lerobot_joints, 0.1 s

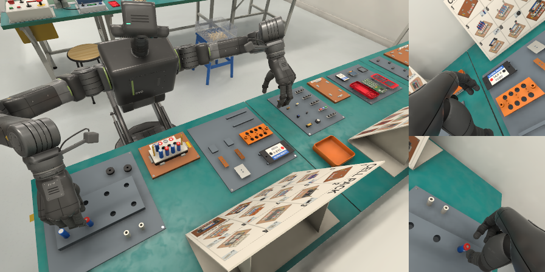R joints 131 61 -88 93 78 -80 38, 634 -351 81, 0 0 -100, 100 -10 0, 11, tips 15 28 125, 15 66 125, 6 44 74, -10 40 66, -22 39 59. L joints 138 66 -80 103 86 -91 36, 553 338 148, 0 0 -100, -100 0 0, 73, tips 15 -3 124, 24 -91 125, 6 -91 125, -10 -41 66, -21 -39 60. Torso joints 73. Base. Camera 960 -217 639, -55 37 -75, 50 86 5
{"right_j1.pos": 130.9, "right_j2.pos": 60.8, "right_j3.pos": -87.6, "right_j4.pos": 92.9, "right_j5.pos": 78.0, "right_j6.pos": -79.6, "right_j7.pos": 38.0, "right_grip.pos": 12, "right_thumb_x.pos": 15.2, "right_thumb_y.pos": 28.5, "right_thumb_z.pos": 124.5, "right_index_x.pos": 15.1, "right_index_y.pos": 65.5, "right_index_z.pos": 124.9, "right_middle_x.pos": 6.3, "right_middle_y.pos": 43.7, "right_middle_z.pos": 74.5, "right_ring_x.pos": -10.2, "right_ring_y.pos": 40.2, "right_ring_z.pos": 65.9, "right_little_x.pos": -21.7, "right_little_y.pos": 39.0, "right_little_z.pos": 59.4, "left_j1.pos": 137.8, "left_j2.pos": 66.3, "left_j3.pos": -79.9, "left_j4.pos": 102.9, "left_j5.pos": 85.9, "left_j6.pos": -91.2, "left_j7.pos": 36.2, "left_grip.pos": 76, "left_thumb_x.pos": 15.0, "left_thumb_y.pos": -2.7, "left_thumb_z.pos": 124.5, "left_index_x.pos": 23.5, "left_index_y.pos": -90.5, "left_index_z.pos": 125.3, "left_middle_x.pos": 6.3, "left_middle_y.pos": -91.1, "left_middle_z.pos": 125.1, "left_ring_x.pos": -9.7, "left_ring_y.pos": -40.6, "left_ring_z.pos": 65.6, "left_little_x.pos": -21.4, "left_little_y.pos": -38.6, "left_little_z.pos": 59.7, "t1.pos": 72.5, "forward.pos": 0.0, "left.pos": 0.0, "turn_left.pos": 0.0}

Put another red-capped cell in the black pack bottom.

{"right_j1.pos": 130.2, "right_j2.pos": 61.1, "right_j3.pos": -87.8, "right_j4.pos": 93.5, "right_j5.pos": 77.5, "right_j6.pos": -78.9, "right_j7.pos": 38.4, "right_grip.pos": 11, "right_thumb_x.pos": 15.3, "right_thumb_y.pos": 28.4, "right_thumb_z.pos": 124.5, "right_index_x.pos": 15.0, "right_index_y.pos": 65.3, "right_index_z.pos": 124.8, "right_middle_x.pos": 6.2, "right_middle_y.pos": 43.9, "right_middle_z.pos": 74.6, "right_ring_x.pos": -10.3, "right_ring_y.pos": 40.2, "right_ring_z.pos": 65.9, "right_little_x.pos": -21.5, "right_little_y.pos": 38.9, "right_little_z.pos": 59.4, "left_j1.pos": 137.8, "left_j2.pos": 66.3, "left_j3.pos": -79.9, "left_j4.pos": 102.9, "left_j5.pos": 85.9, "left_j6.pos": -91.2, "left_j7.pos": 36.2, "left_grip.pos": 77, "left_thumb_x.pos": 15.1, "left_thumb_y.pos": -2.0, "left_thumb_z.pos": 124.4, "left_index_x.pos": 23.5, "left_index_y.pos": -90.9, "left_index_z.pos": 125.2, "left_middle_x.pos": 6.3, "left_middle_y.pos": -91.4, "left_middle_z.pos": 125.1, "left_ring_x.pos": -9.7, "left_ring_y.pos": -40.6, "left_ring_z.pos": 65.1, "left_little_x.pos": -21.2, "left_little_y.pos": -38.6, "left_little_z.pos": 59.7, "t1.pos": 72.5, "forward.pos": 0.1, "left.pos": -0.1, "turn_left.pos": 0.0}
